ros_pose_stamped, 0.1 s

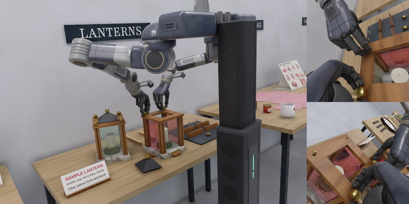R 399 -151 226, 0 0 -100, -9 100 0, 27, tips 15 26 124, 24 68 125, 6 68 126, -10 40 66, -21 39 59. L 422 -19 225, 0 0 -100, -36 93 0, 26, tips 15 -26 124, 24 -67 125, 6 -67 125, -10 -40 66, -22 -39 60. Base. Camera -525 884 591, 68 -70 -23, -73 -68 -8
right_pose: {position: {x: 0.3995, y: -0.1513, z: 0.2265}, orientation: {x: -0.043, y: 0.999, z: 0.002, w: 0.001}}
right_gripper: {position: 0.0272}
right_thumb: {thumb_x: 0.0150, thumb_y: 0.0256, thumb_z: 0.1244}
right_index: {index_x: 0.0237, index_y: 0.0676, index_z: 0.1255}
right_middle: {middle_x: 0.0061, middle_y: 0.0680, middle_z: 0.1257}
right_ring: {ring_x: -0.0099, ring_y: 0.0404, ring_z: 0.0658}
right_little: {little_x: -0.0212, little_y: 0.0395, little_z: 0.0594}
left_pose: {position: {x: 0.4217, y: -0.0193, z: 0.2253}, orientation: {x: -0.180, y: 0.984, z: 0.002, w: 0.000}}
left_gripper: {position: 0.0264}
left_thumb: {thumb_x: 0.0151, thumb_y: -0.0260, thumb_z: 0.1243}
left_index: {index_x: 0.0237, index_y: -0.0674, index_z: 0.1253}
left_middle: {middle_x: 0.0058, middle_y: -0.0673, middle_z: 0.1254}
left_ring: {ring_x: -0.0097, ring_y: -0.0401, ring_z: 0.0660}
left_little: {little_x: -0.0216, little_y: -0.0393, little_z: 0.0597}
base: {forward: 0.0000, left: 0.0000, turn_left: 0.000}

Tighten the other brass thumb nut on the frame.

right_pose: {position: {x: 0.3998, y: -0.1515, z: 0.2258}, orientation: {x: -0.143, y: 0.990, z: 0.002, w: 0.000}}
right_thumb: {thumb_x: 0.0151, thumb_y: 0.0254, thumb_z: 0.1245}
right_index: {index_x: 0.0237, index_y: 0.0676, index_z: 0.1254}
right_middle: {middle_x: 0.0061, middle_y: 0.0679, middle_z: 0.1257}
right_little: {little_x: -0.0208, little_y: 0.0388, little_z: 0.0598}
left_pose: {position: {x: 0.4202, y: -0.0202, z: 0.2260}, orientation: {x: -0.278, y: 0.961, z: 0.003, w: 0.000}}
left_gripper: {position: 0.0265}
left_thumb: {thumb_x: 0.0149, thumb_y: -0.0258, thumb_z: 0.1243}
left_index: {index_x: 0.0236, index_y: -0.0671, index_z: 0.1253}
left_middle: {middle_x: 0.0058, middle_y: -0.0666, middle_z: 0.1255}
left_ring: {ring_x: -0.0098, ring_y: -0.0402, ring_z: 0.0654}
left_little: {little_x: -0.0214, little_y: -0.0393, little_z: 0.0598}
base: {forward: 0.0000, left: 0.0001, turn_left: 0.000}
